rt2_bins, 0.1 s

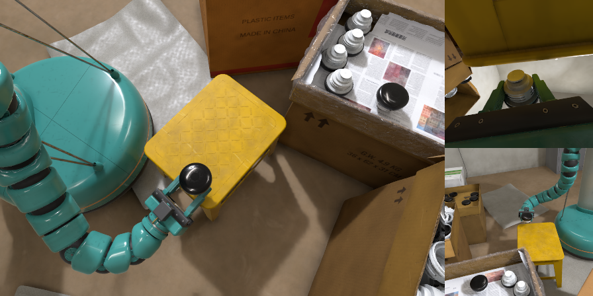R 385 -347 329, 85 50 18, -49 87 -10, 55. Camera 400 -499 967, 10 32 -94, 96 -29 0

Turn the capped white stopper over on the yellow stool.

0 131 129 133 100 116 127 150
